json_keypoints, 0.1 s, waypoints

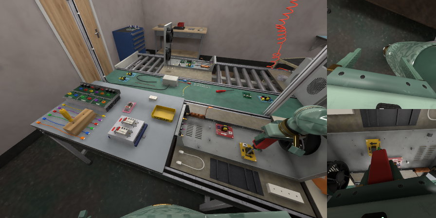R 364 -482 1010, 23 -4 -97, 15 99 0, 42. L 111 325 674, 37 -11 -92, -26 -97 1, 110. Base. Head -2 45. Camera 119 -3 1472, 71 -2 -71, -3 -100 0
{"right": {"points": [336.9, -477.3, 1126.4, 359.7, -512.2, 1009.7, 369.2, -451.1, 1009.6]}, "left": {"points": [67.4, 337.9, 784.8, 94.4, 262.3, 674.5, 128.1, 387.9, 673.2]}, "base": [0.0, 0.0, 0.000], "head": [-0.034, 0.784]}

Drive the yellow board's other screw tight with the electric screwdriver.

{"right": {"points": [337.1, -477.8, 1125.5, 363.1, -492.7, 1008.8, 366.4, -471.6, 1008.8]}, "left": {"points": [66.8, 338.9, 785.0, 93.9, 263.3, 674.7, 127.5, 388.9, 673.4]}, "base": [0.4, 0.0, -0.001], "head": [-0.039, 0.784]}
